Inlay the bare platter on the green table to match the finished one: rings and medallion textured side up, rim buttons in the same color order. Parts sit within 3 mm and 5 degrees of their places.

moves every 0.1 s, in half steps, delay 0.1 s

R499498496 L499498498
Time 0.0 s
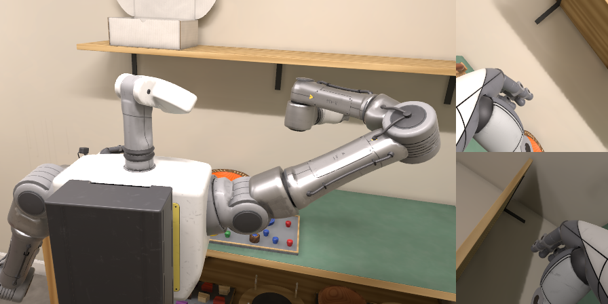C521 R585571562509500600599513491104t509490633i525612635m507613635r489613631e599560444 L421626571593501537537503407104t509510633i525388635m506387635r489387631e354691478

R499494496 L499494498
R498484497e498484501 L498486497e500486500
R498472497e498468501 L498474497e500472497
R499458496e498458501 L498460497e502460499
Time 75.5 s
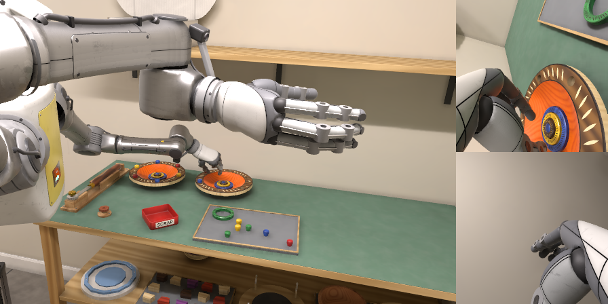C521 R537532379597500525525513404104t509490633i525612635m507613635r489613631e431521325 L492667630520584551405505530019t514474634i516424636m507453581r489457571e372625598

L528500396496526501500
L529498398497528503500e524506495
L529498398497528503500
L529498395494526503500
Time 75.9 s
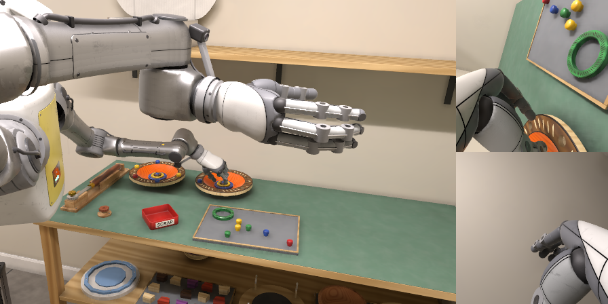C521 R537532379597500525525513404104t509490633i525612635m507613635r489613631e431521325 L499667608528585545412504547019t514474634i516424636m507453581r489457571e376626597

L531498396496526501500
L529498398497526503500
L529498398497524503500
L529498398496520501500
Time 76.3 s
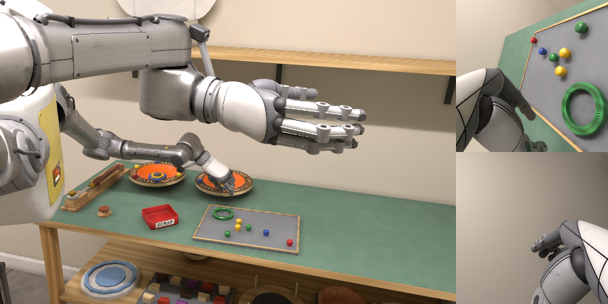C521 R537532378597500525525513404104t509490633i525612635m507613635r489613631e431521325 L506667586533586538422503562019t514474634i516424636m507453581r489457571e383627595

L529500401496518501500
L527502406497516500500
L524506415499510501500
L521512423499506501500
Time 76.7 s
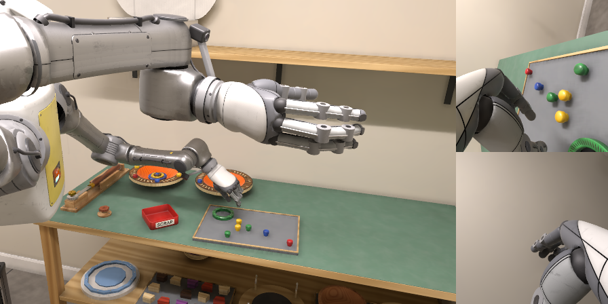C521 R537532378597500525525513404104t509490633i525612635m507613635r489613631e431521325 L512668565537587532430503571019t514474634i516424636m507453581r489457571e392631591

L519516437
L513522452
L507526470e511526469
L501528487
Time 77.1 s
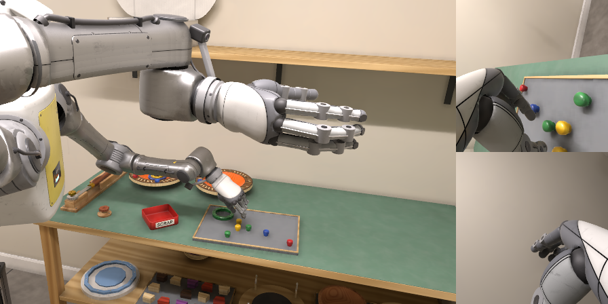C521 R537532378597500525525513404104t509490633i525612635m507613635r489613631e431521325 L516672553537588531431503573019t514474634i516424636m507453581r489457571e399636584

L499518499
L496506501
hold
hold
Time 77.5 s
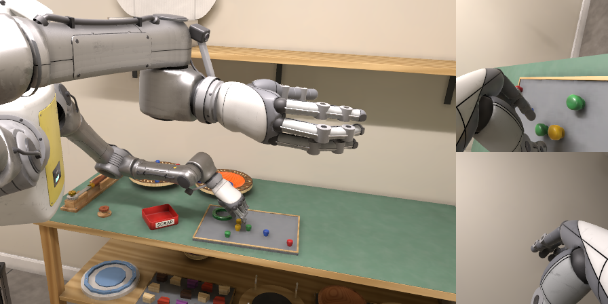C521 R537532378597500525525513404104t509490633i525612635m507613635r489613631e431521325 L516675552537588531431503573019t514474634i516424636m507453581r489457571e399639581

hold
hold
L499498501
L497498503
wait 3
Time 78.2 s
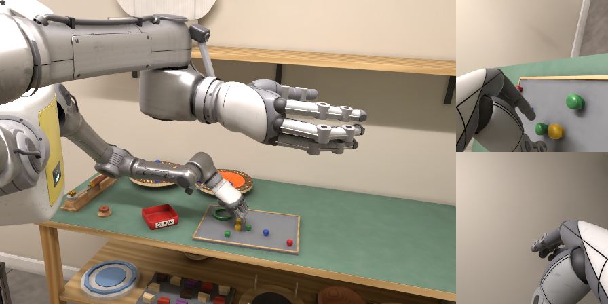C521 R537532378597500525525513404104t509490633i525612635m507613635r489613631e431521325 L516675553537588531431503573019t514474634i516424636m507453581r489457571e399639581

L499510501
L499522501
L497528500
L497526500
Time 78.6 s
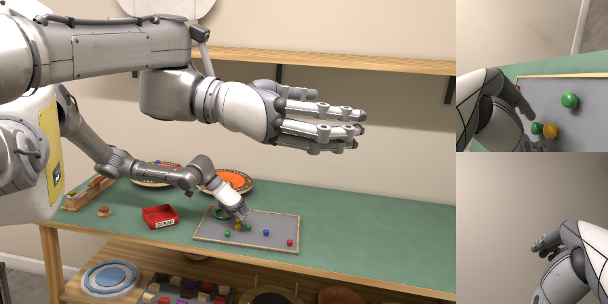C521 R537532378597500525525513404104t509490633i525612635m507613635r489613631e431521325 L516678553537588531431503573019t514474634i516424636m507453581r489457571e398639581

L497522500
L499516501
L497508500
L497502500
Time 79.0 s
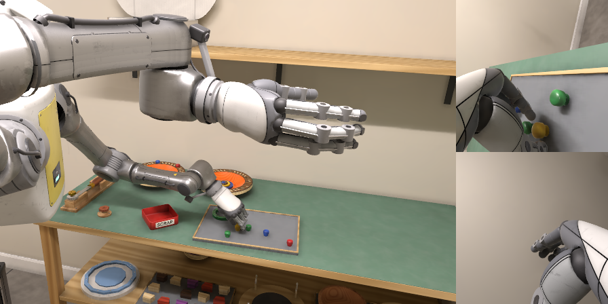C521 R537532378597500525525513404104t509490633i525612635m507613635r489613631e431521325 L516683553537588531431503573019t514474634i516424636m507453581r489457571e398641579

hold
Lt500499500i500503499
Lt501495500i500507499
Li500506500
Lt501496500
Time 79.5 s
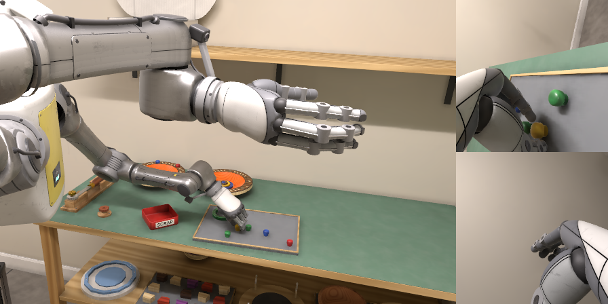C521 R537532378597500525525513404104t509490633i525612635m507613635r489613631e431521325 L516683553537588531431503573014t515471634i516429635m507453580r489457571e398641579

Lt500497500i500504500
Lt501497500i501505500
Lt501496500i501505500
Lt500501500i500501500
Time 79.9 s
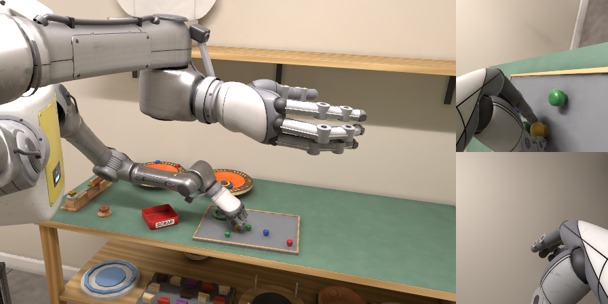C521 R537532378597500525525513404104t509490633i525612635m507613635r489613631e431521325 L516683553537588531431503573008t515468634i517433636m507453580r489457571e398641579

Lt500496499i500504498m500500499
Lt501492498i501509497m500500497r500500497
Lt501488497i502511497m500500496
Lt501489497i502510497r500500497
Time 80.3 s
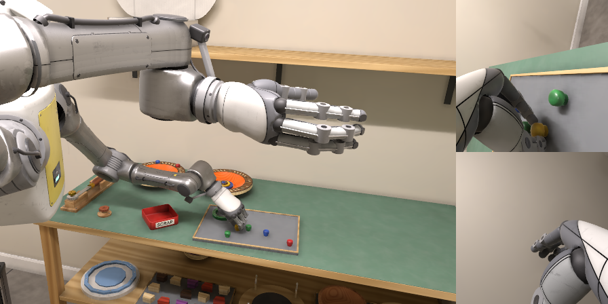C521 R537532378597500525525513404104t509490633i525612635m507613635r489613631e431521325 L516683553537588531431503573007t516468634i517435635m507453579r489456569e398641579

Lt501488497m500500497r500500497
Lt501488497i501510497m500500497r500500497
Lt501488497m500500497r500500497
L499496501t501489497m500500497r500499497
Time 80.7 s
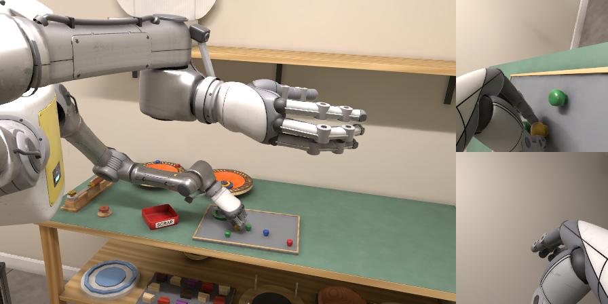C521 R537532378597500525525513404104t509490633i525612635m507613635r489613631e431521325 L516683553537588531431503573007t516467634i517435635m507453575r489456565e398641579

L499480501
L497460503t501489497m500500497r500499497
L497440511500498500500
L498432525500494500500t501489497m500500497r500499498
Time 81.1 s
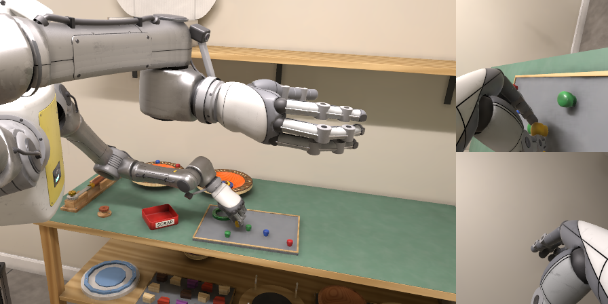C521 R537532378597500525525513404104t509490633i525612635m507613635r489613631e431521325 L516678553537588531431503572007t516467634i517435635m507453571r489455562e398640580

L495436554500492500500
L493450582500488500500t501489497m500499498r500498499
L493466599500486500500
L492480606500484500500
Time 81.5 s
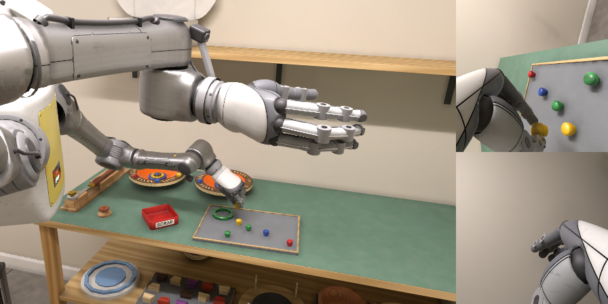C521 R537532378597500525525513404104t509490633i525612635m507613635r489613631e431521325 L515666566535587534426503567007t516467634i517435635m507452569r489453560e397633587

L493490608500482500500
L493496608500480500500e486486514
L493498608500478500500
L492498606501478499500
